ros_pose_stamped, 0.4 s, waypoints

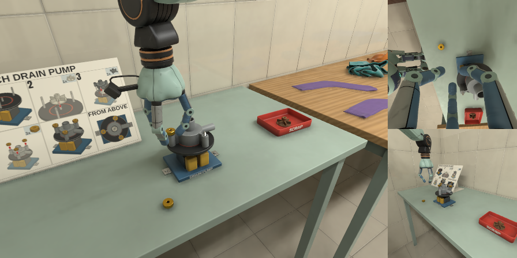R 362 339 174, 1 -1 -100, 97 -25 1, 34, tips 0 -25 147, 21 12 147, -21 13 146. Camera -51 311 422, 86 -6 -51, -10 -99 -5
pose: {position: {x: 0.3623, y: 0.3395, z: 0.1745}, orientation: {x: 0.792, y: 0.611, z: 0.000, w: 0.006}}
gripper: {position: 0.0337}
thumb: {thumb_x: 0.0000, thumb_y: -0.0250, thumb_z: 0.1467}
index: {index_x: 0.0213, index_y: 0.0122, index_z: 0.1466}
middle: {middle_x: -0.0214, middle_y: 0.0128, middle_z: 0.1463}

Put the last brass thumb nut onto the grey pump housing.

pose: {position: {x: 0.3142, y: 0.3546, z: 0.0852}, orientation: {x: 0.520, y: 0.854, z: -0.004, w: 0.000}}
gripper: {position: 0.0333}
thumb: {thumb_x: 0.0000, thumb_y: -0.0247, thumb_z: 0.1468}
index: {index_x: 0.0218, index_y: 0.0109, index_z: 0.1463}
middle: {middle_x: -0.0211, middle_y: 0.0136, middle_z: 0.1462}
